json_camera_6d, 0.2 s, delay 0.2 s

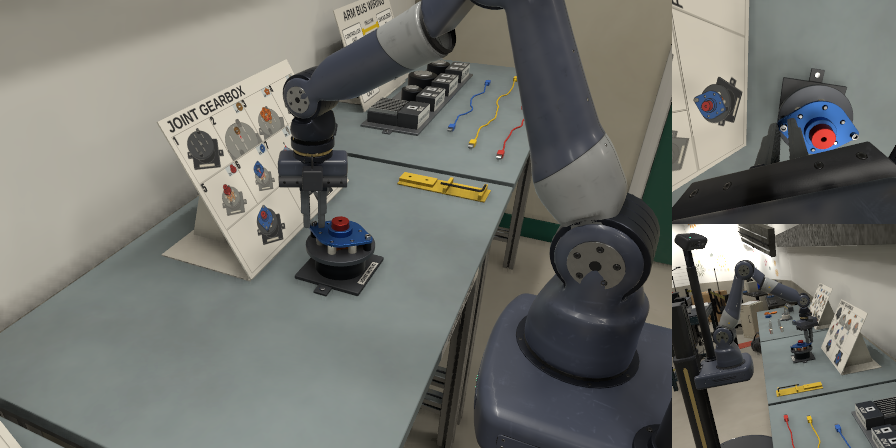R -37 -8 984, 0 86 51, 100 0 0, 14. Base. Camera 584, 0 -86 -51
{"arm": {"position": [-0.037, -0.008, 0.984], "rotation": [-0.001, -0.514, 0.858, 1.000, 0.001, 0.003], "gripper": 0.014}, "base": [0.000, 0.000, 0.000]}

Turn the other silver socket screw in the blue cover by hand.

{"arm": {"position": [-0.038, -0.007, 0.984], "rotation": [-0.789, -0.317, 0.527, 0.615, -0.403, 0.678], "gripper": 0.014}, "base": [0.000, 0.000, 0.000]}
